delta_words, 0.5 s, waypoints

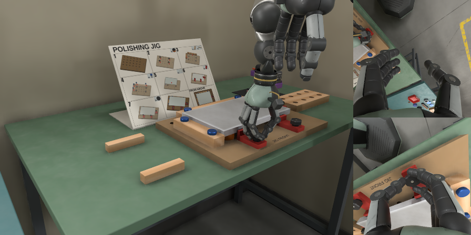R 233 346 781, -2 100 1, -97 -2 -25, 24, tips 0 -22 144, 23 -1 141, 0 20 147, -23 6 143. L 212 101 519, 0 100 0, -3 0 -100, 54, tips 0 37 145, 23 -35 146, 0 -35 146, -23 -35 146. Base. Camera 405, 0 36 93, 100 0 0

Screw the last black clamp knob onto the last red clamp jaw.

R right 0 tipaway 0 close 15t500520492i500500500m500474489r500492496 L right 0 tipaway 0 open 1t500501500i500499500m500500500r500500500 B500500500
